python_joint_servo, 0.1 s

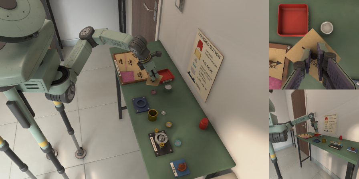R joints -79 101 67 118 91 94 -63, 689 162 962, 38 16 -91, 38 -92 0, 11. Torso joints 583. Base. Camera 591 -670 1740, -1 68 -73, 100 2 1
arm.servo_j([-1.380, 1.761, 1.165, 2.059, 1.590, 1.645, -1.093])
arm.gripper.move(0.011)
torso.move(0.583)
base.move(0.000, 0.000, 0.000)

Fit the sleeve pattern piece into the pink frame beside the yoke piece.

arm.servo_j([-1.512, 1.752, 1.146, 2.164, 1.577, 1.682, -1.216])
arm.gripper.move(0.000)
